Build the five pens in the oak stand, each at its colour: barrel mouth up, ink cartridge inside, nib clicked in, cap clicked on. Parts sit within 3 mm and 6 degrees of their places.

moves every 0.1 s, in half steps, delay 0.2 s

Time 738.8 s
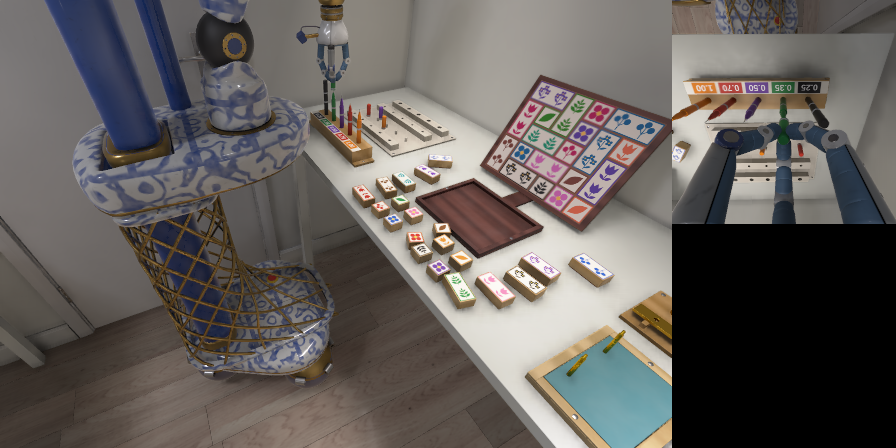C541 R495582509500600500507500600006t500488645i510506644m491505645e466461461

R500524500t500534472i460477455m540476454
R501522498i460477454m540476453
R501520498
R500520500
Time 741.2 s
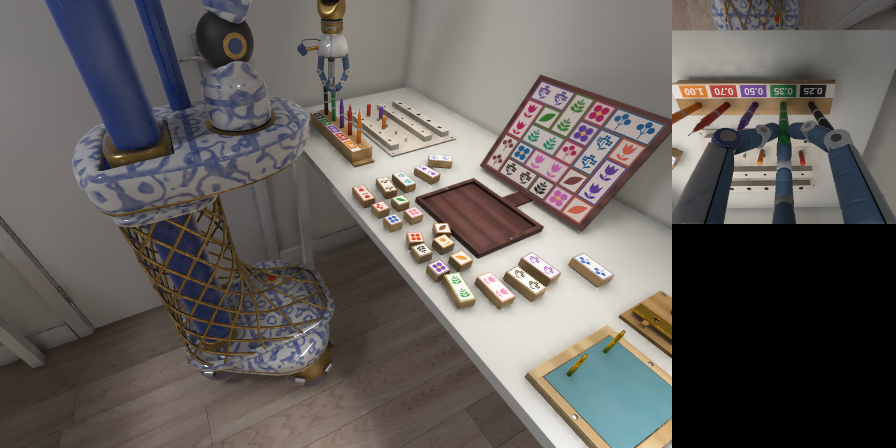C541 R495588509500600500507500600012t500486644i512508645m488507645e470462464

R500482500m490506501
R502470501t500493502i507504502m493504501
R512470507500504500500m497501501
R529480515500510500500
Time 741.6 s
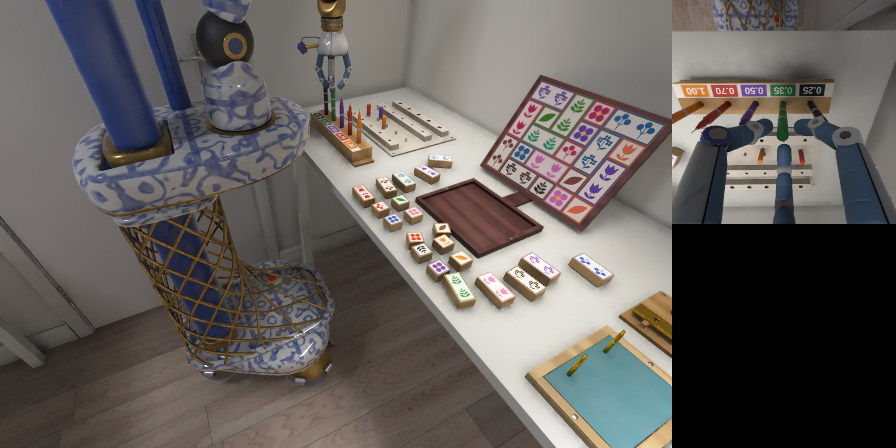C541 R495585509500600501507499600033t500475646i521512646m479513646e468461462

R552500527500520500500
R570522536500526500500
R582540545500530500500
R585548546500534500500
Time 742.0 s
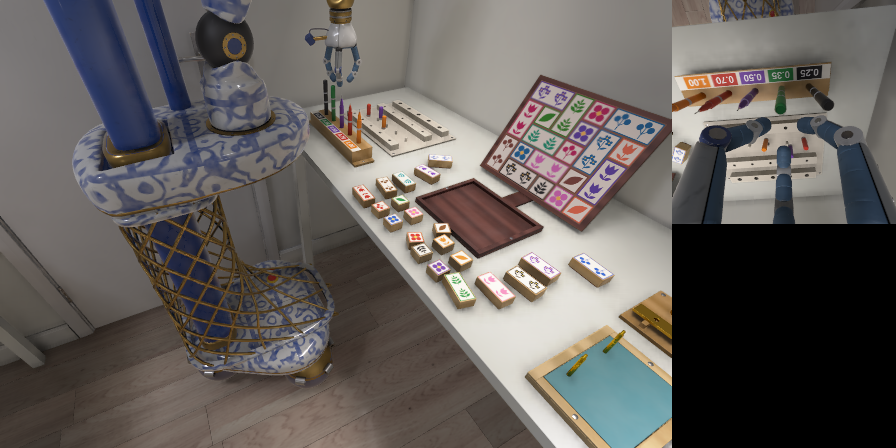C541 R505584514500600500520500598035t500475646i522513647m478513647e473464466

R585554546500534500500e570560549
R584558545501532498500
R579558541501530498500
R569556538501526498500
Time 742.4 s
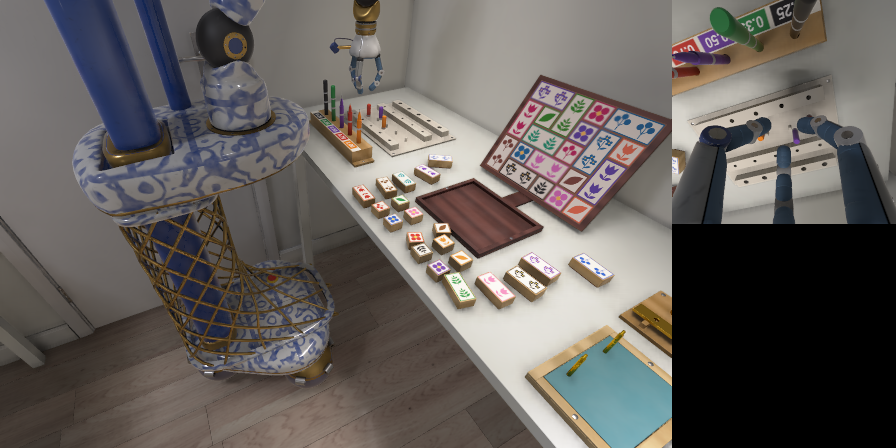C541 R520594523499600500540501592035t500475646i522513647m478513647e484473474

R552546527501520498500
R534536517503514497500
R516518508
R505506504501502498500
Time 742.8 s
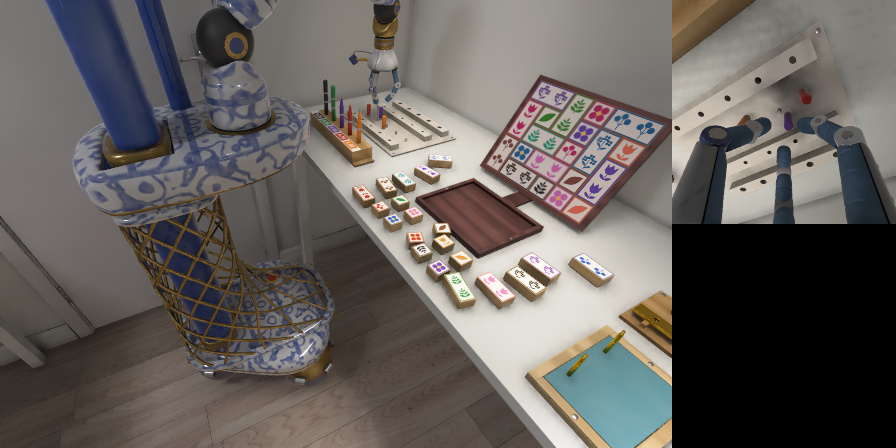C541 R533604530499600499555501584035t500475646i522513647m478513647e495487483

hold
R500500500
Rt500502500i497498500m503499500
R500508500t500504499i494496498m506497498
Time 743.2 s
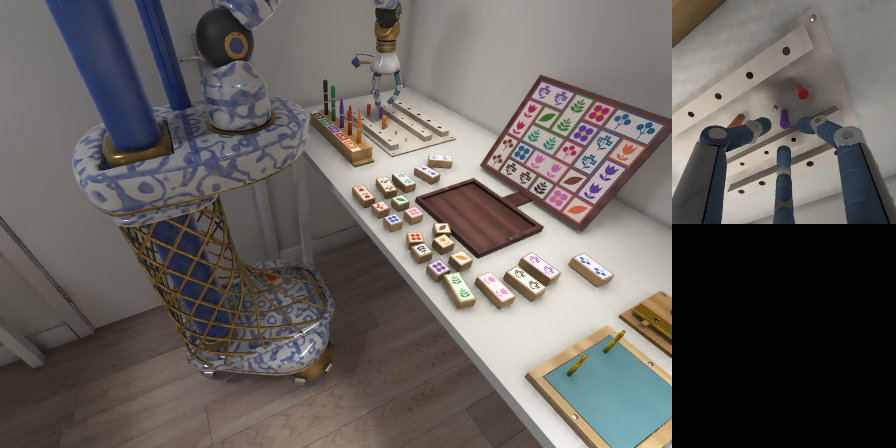C541 R535606530500600500556500583035t500475646i522513647m478513647e496489484

R499518502t500518492i478487488m522487488
R499526502t500503500i498499500m502499500
R497530501t500512495i484491492m515491492
R498526499t500493505i509505506m491505506
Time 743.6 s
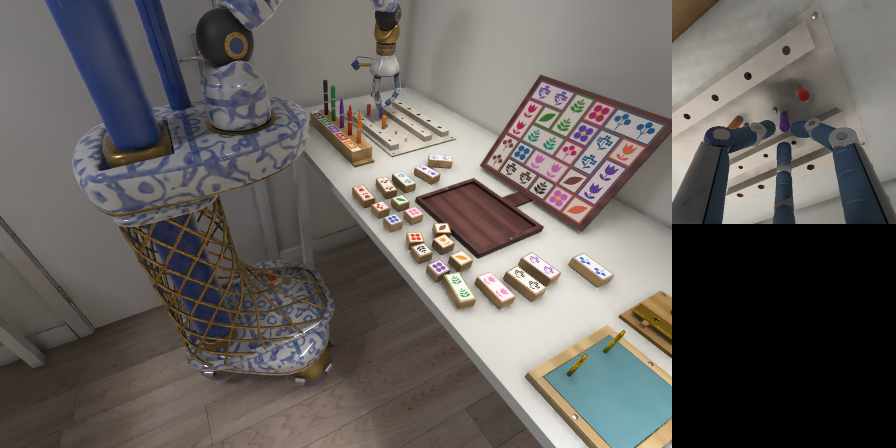C541 R535609531500600500556500583006t500487642i509505641m491505641e497491485

R500518500t500495503m493504504
R501512498t500492504i511506506m490506506
Rt500496501i506504502
Rt500499500i502501500m498501500
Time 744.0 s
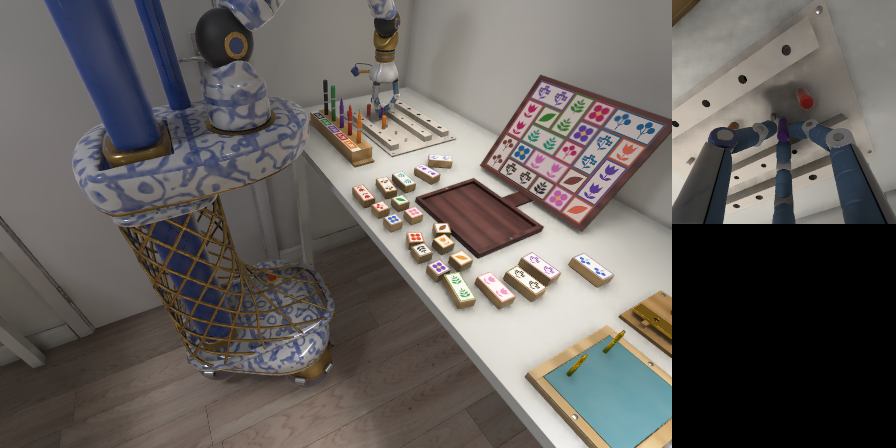C541 R535613531500600500556500583022t500480647i516509646m484509646e498493486

hold
R500500500
Rt500505500i496498500m505498500
Rm504498500
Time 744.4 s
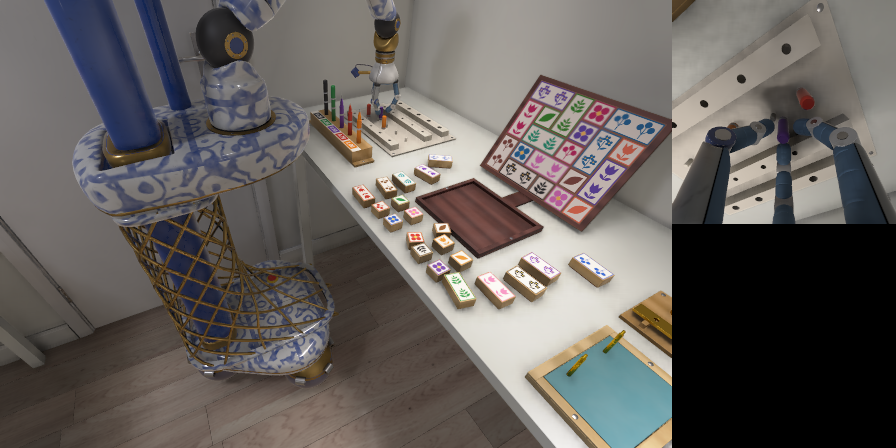C541 R535613531500600500556500583026t500479647i518510647m482510646e498493486

Rt500505500i496498500m504498500
Rt500502499i497498499m503498499
Rt500514493i482490490m518490490
Rt500502500i498499500m502499500
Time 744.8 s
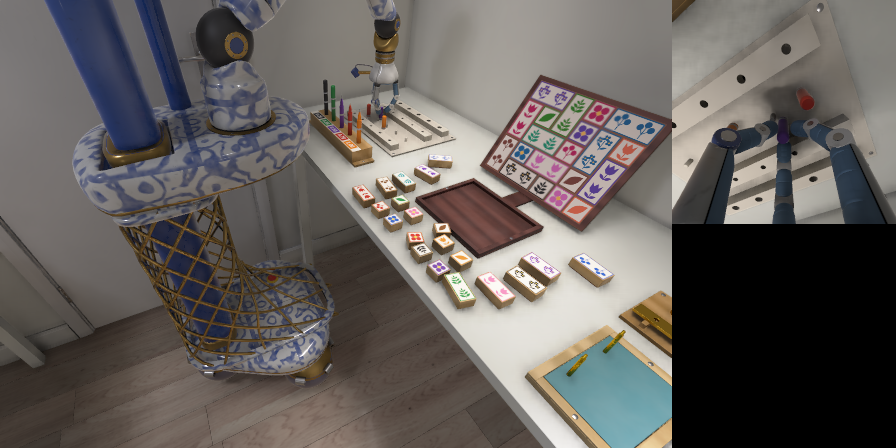C541 R535613531500600500556500583016t500484647i514508647m486508646e498493486

Rt500512494i485491491m514492491
Rt500523485i472484477m528484477
R500494500t500529479i466480468m533481468
R500480500t500525484i470483474m529483475
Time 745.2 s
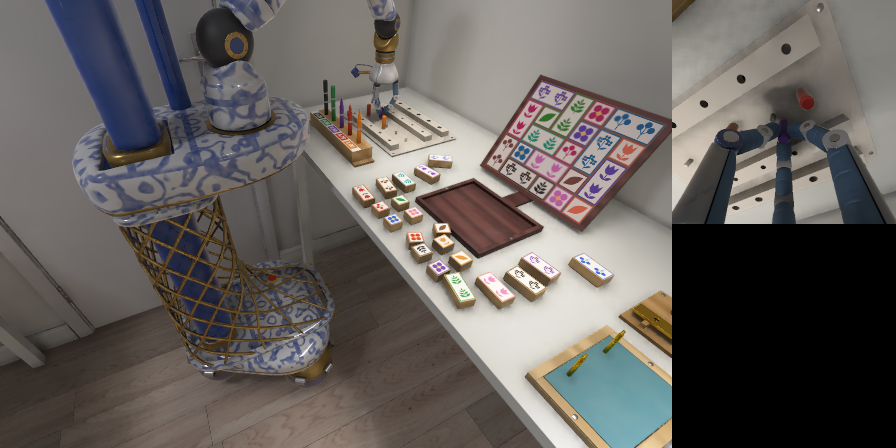C541 R535613531500600500556500583009t500488645i511506645m490506645e498493486

R496464494500498500500i471483475
R483454483500496500500t500524484i470482474m529483475
R469446469500492500500
R453436453500490500500
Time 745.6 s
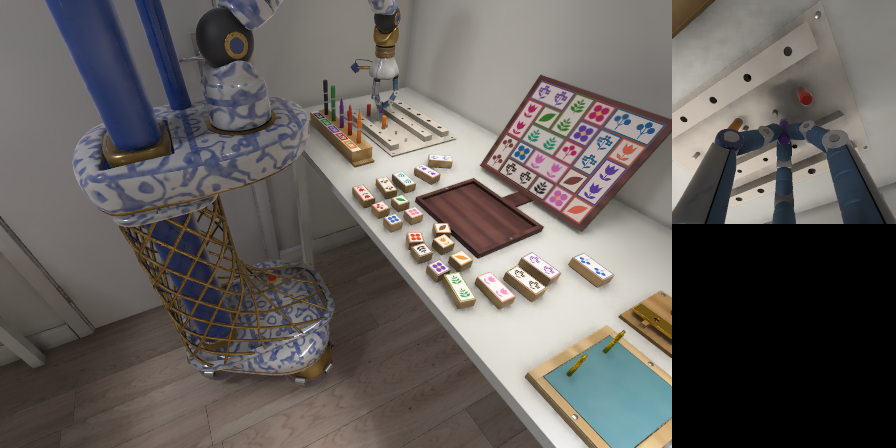C541 R533607529500600500555500583007t500489644i510506644m490506644e495488484

R443430441500488500500
R435430434499486502500
R433432433499484502500
R434434431497484501500
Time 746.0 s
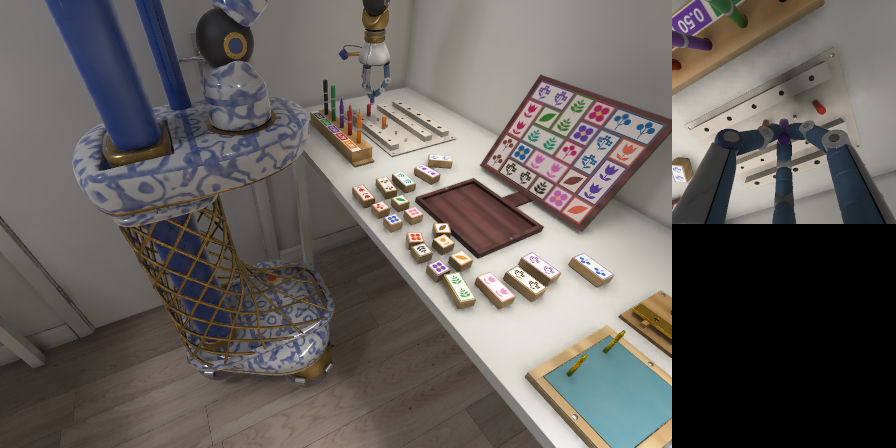C541 R522593518501600501548499588007t500489644i510506644m490506644e485473473

R434436431497484501500
R435442434497484501500
R441454440499486502500
R454470451499490504500
